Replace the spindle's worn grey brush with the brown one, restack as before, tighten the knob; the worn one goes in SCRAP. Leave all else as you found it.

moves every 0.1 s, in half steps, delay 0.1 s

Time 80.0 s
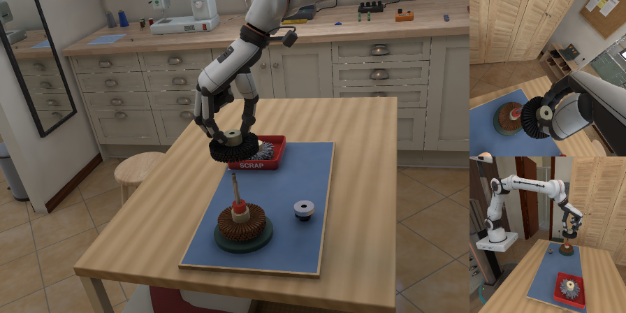C530 R484612467500600500403500477031t522542676i534593678m509595678r486560580l469559572e612545445

R493518438
R498526466
R502524487
R504514499
R503504500
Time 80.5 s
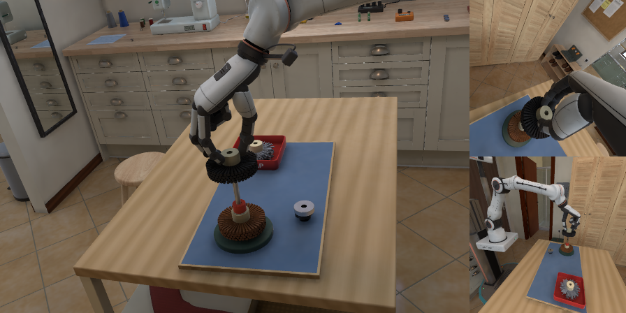C530 R484618461500600500403501477031t522542676i534593678m509595678r486560580l469559572e612544442

hold
hold
R501502501
R501506501
R501512501
R501516501
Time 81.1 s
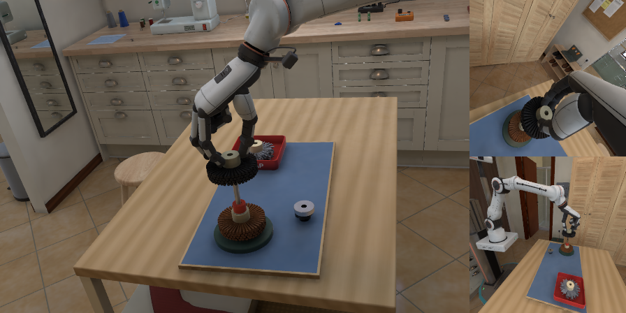C530 R483619461500600500403500477031t522542676i534593678m509595678r486560580l469559572e612544442

R501524501
R503530500
R503544500
R501552499
R501556499
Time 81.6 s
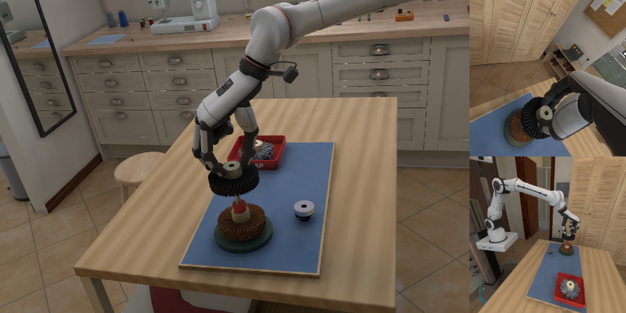C530 R483628461500600500403500477031t521542676i534593678m509595678r486560580l469559572e610545442

R503548500
R503532500t501509498i499497500m499494498r500501499
R503520500t500507498m500496498
R501508499t500502500i500499500m500498500
Rt500499500i500500499m501500500r500499500
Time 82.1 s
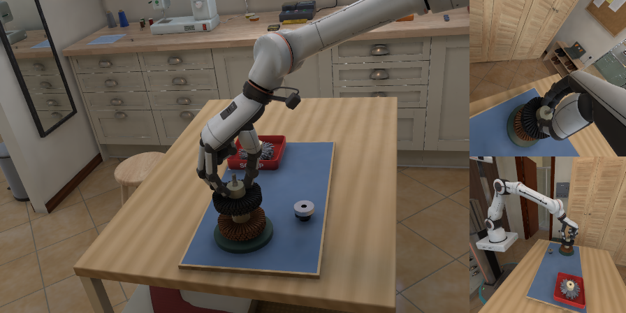C530 R483639461500600500403500477032t522541677i533593678m509595678r486561579l469559572e609546443

R503500500t500499500i500501499m500501500
Rt500499500i500502500m500502500
Rt500498500i500503500m500503500
Rt500497500i500504500m500504500
Ri500502500
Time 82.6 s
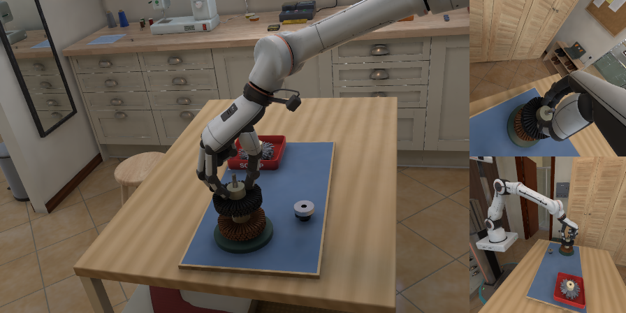C530 R483639461500600500403500477037t521538677i534596678m509597678r486560580l469559572e609546443

Rt500497500m500501500r500499506l501498505
Rm500499500l500498504
Rr500498510l501497508
Rl500499505
Ri500501500r500499507l501500504
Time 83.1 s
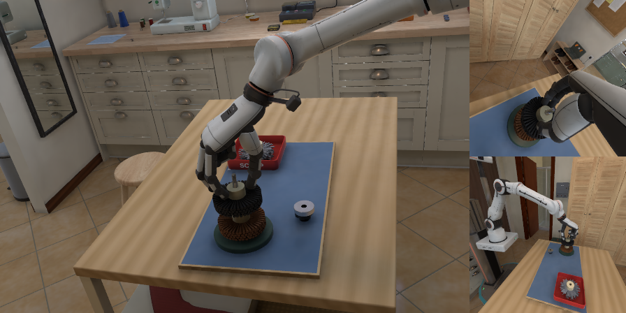C530 R483639461500600500403500477042t521535677i534597678m509598678r486557590l469556580e609546443

Rr500500503l501500502
Rr500500503l501500502
R503490500t500494500i500505500m500505500r500500501l500500502
R503478500t500493500i500506500m500506500l500500502
R501460501
